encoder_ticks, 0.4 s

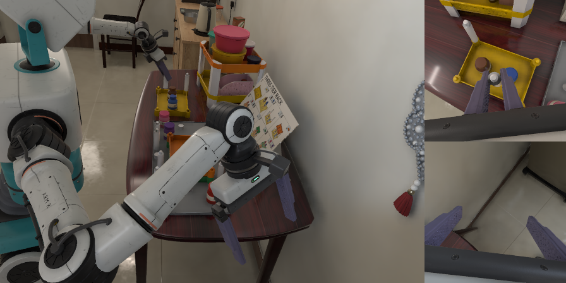R joints 122 85 -91 102 -102 105 -89, 427 -546 1110, 33 -26 -91, -94 -22 -27, 128. L joints 100 72 -104 84 -99 59 26, 588 510 942, 49 9 -87, 18 -98 1, 21. Torso joints 346. Base. Camera 94 -864 1626, 41 71 -58, 90 -42 12
3437,3013,1008,3211,891,3237,1036,128,3184,2864,870,3003,923,2718,2347,21,346,0,0,2048

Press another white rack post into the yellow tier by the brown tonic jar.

3438,3012,1008,3209,891,3239,1035,128,3162,2842,861,2757,1071,2677,2084,9,345,0,0,2048
